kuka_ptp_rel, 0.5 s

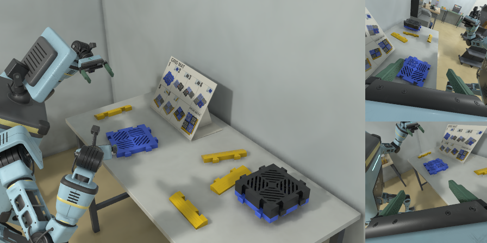R joints 47 59 27 126 -54 89 -29, 363 -293 1089, 21 87 -45, 98 -21 6, 110. L joints 69 59 1 107 -61 85 -32, 478 308 1093, 27 -87 -41, -95 -32 4, 110. Torso joints 353. Base. Camera 243 -1636 1978, 27 82 -51, 95 -33 -3

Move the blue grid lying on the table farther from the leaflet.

R: PTP_REL {A1 -0.03, A2 -0.01, A3 0.05, A4 0.01, A5 0.01, A6 0.02, A7 0.00}
L: PTP_REL {A1 -0.80, A2 -4.62, A3 -7.33, A4 -6.28, A5 -5.30, A6 2.91, A7 -12.16}
L: GRIP(89.7)
